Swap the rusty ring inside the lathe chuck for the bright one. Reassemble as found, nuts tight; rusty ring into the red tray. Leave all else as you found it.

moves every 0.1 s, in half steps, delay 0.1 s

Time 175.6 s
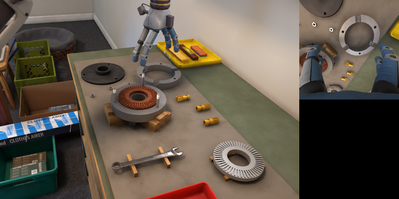C534 R506582446500600500571500570126t518424646i518579644m482578645r482422645e447511376

R469486396500530500500t500506500i500488502m500488501r500512501
R466492393499530502500i500490501m500490500r500511500
R466494393499530502500t500504500i500490500m500495500r500509500
R469496405498528500500t500505500i500496500m500496500r500504500
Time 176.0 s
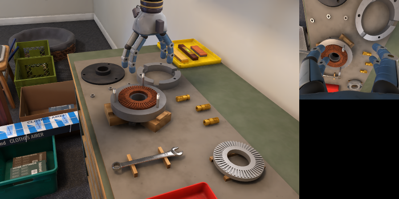C534 R499580423500600500585500553117t518432647i518565647m482563647r482437647e438493359

R476502424498522500500t500508500i500496500m500496500r500503500
R483514445498516500500t500502500i500498500m500497500r500503500
R489528462500510500500t500506502i500485501m500485501r500515501
R492538475500506500500t500499500i500499500m500499500r500501500
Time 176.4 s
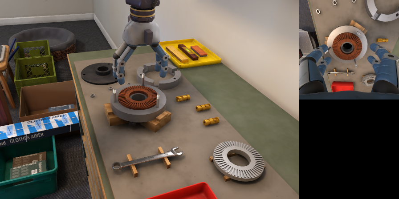C534 R495581408500600500592500539106t518438647i518560647m482559647r482442647e431485348

R497536486t500503499i500501499
R499528496r500493499
R500516500
Ri500501500
